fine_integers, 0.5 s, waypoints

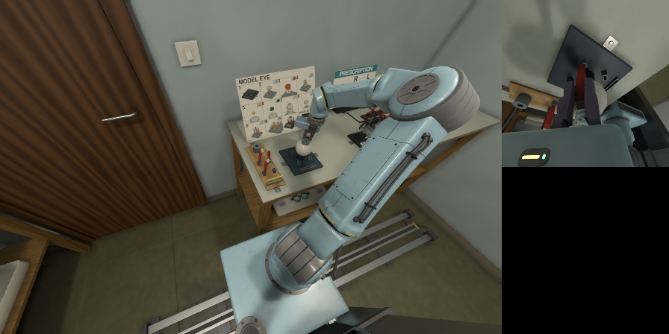R 458 -285 99, 0 1 -100, -71 -70 0, 15. Base. Camera 11 158 602, 59 -22 -78, -35 -94 0
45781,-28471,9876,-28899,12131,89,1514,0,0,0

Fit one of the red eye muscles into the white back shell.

45779,-28466,8527,-28901,12130,70,1047,-1,10,1
